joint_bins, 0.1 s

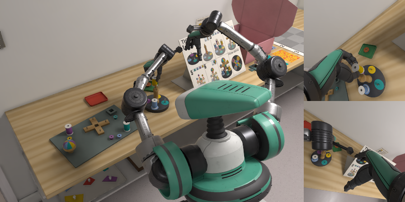R joints 152 40 -83 85 -89 99 -136, 573 -168 323, 0 0 -100, 100 0 0, 96, tips 15 -12 123, 21 106 124, 4 106 125, -13 107 122, -28 104 102. L joints 135 5 -94 59 77 -87 68, 693 -21 154, -1 0 -100, -97 -25 1, 21, tips 15 -28 124, 24 -65 125, 6 -64 125, -10 -43 56, -22 -42 51. Torso joints 79. Base. Camera -442 521 960, 72 -33 -61, -42 -91 -1

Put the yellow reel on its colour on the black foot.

128 128 128 128 128 128 128 255 128 128 128 128 128 128 128 128 128 128 128 128 128 128 128 123 126 127 128 124 132 130 15 128 128 128 128 128 128 128 128 128 128 128 128 128 128 128 128 128 128 128
